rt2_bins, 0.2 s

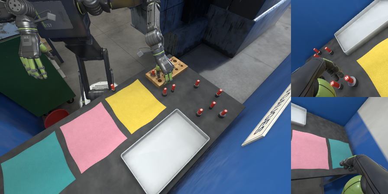R 425 46 273, 0 0 -100, 100 0 0, 96, tips 15 -12 123, 21 106 124, 4 106 125, -13 107 122, -28 104 102. L 401 580 111, 1 0 -100, -81 -59 0, 40, tips 15 -20 124, 24 -74 126, 7 -74 126, -10 -40 66, -21 -39 60. Base. Camera 916 457 705, -56 3 -83, 7 100 -1

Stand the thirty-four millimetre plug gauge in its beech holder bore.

0 128 128 128 128 128 128 0 128 128 128 128 128 128 128 128 128 128 128 128 128 128 128 143 133 119 128 128 128 150 128 128 128 128 128 128 128 128 128 128 128 128 128 128 128 128 128 128
